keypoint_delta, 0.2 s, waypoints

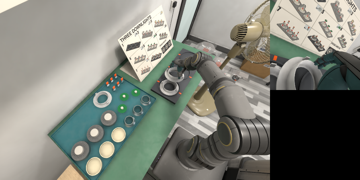R 207 586 461, 0 100 0, -33 0 94, 76, tips 12 -3 104, 20 85 105, 6 85 105. Base. Camera 688, -4 86 51, 100 5 0

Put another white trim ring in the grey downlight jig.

R555526560495500515506499489t501525500i499486502m500489500 B501500500
